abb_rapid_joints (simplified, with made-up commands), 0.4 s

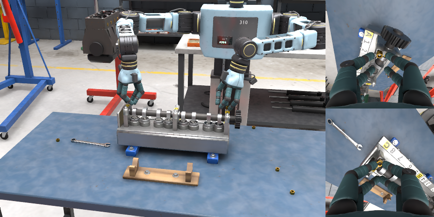R joints 100 60 -104 82 96 -85 -111, 526 -379 986, 0 0 -100, -67 75 0, 7, tips 19 -11 130, 19 12 130, -19 5 128, -19 -6 128. L joints 94 20 -95 87 -87 69 89, 513 -23 991, 12 -27 -96, 92 39 0, 21, tips 19 19 131, 19 -19 131, -19 -18 131, -19 18 131. Torso joints 719. Base. Camera 1728 -16 1516, -89 -18 -41, -19 98 -1
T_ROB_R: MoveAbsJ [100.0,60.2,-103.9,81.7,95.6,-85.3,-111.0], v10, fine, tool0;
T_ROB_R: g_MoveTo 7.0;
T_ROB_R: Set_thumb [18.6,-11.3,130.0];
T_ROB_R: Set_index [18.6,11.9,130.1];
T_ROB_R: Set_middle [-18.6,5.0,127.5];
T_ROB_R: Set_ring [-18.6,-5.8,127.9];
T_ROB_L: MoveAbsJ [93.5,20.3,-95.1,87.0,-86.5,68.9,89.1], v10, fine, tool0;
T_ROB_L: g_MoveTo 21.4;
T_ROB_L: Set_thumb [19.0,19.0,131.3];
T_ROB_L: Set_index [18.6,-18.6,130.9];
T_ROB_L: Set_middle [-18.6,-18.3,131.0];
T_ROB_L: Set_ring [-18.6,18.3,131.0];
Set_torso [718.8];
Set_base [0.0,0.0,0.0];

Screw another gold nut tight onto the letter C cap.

T_ROB_R: MoveAbsJ [99.9,60.1,-103.9,81.7,95.6,-85.0,-111.0], v10, fine, tool0;
T_ROB_R: g_MoveTo 0.0;
T_ROB_R: Set_thumb [18.6,2.1,123.8];
T_ROB_R: Set_index [18.6,-10.3,118.9];
T_ROB_R: Set_middle [-18.6,-9.7,119.5];
T_ROB_R: Set_ring [-18.6,9.4,119.7];
T_ROB_L: MoveAbsJ [97.2,15.5,-99.6,89.6,-98.9,74.5,155.3], v50, fine, tool0;
T_ROB_L: g_MoveTo 21.2;
T_ROB_L: Set_thumb [19.0,19.5,131.2];
T_ROB_L: Set_index [18.6,-18.3,130.8];
T_ROB_L: Set_middle [-18.6,-18.0,131.2];
T_ROB_L: Set_ring [-18.6,18.6,131.1];
Set_torso [720.0];
Set_base [0.2,-0.2,0.0];
